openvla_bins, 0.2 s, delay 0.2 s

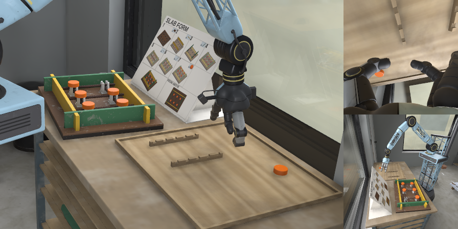R 180 67 1630, 5 90 44, -16 -42 89, 48, tips 0 -37 158, 30 124 157, 0 34 160, -30 124 157. Camera 1556, 6 -92 -39

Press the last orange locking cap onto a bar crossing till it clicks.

161 138 112 130 102 117 81 128 128 128 128 128 128 128 128 128 128 128 128
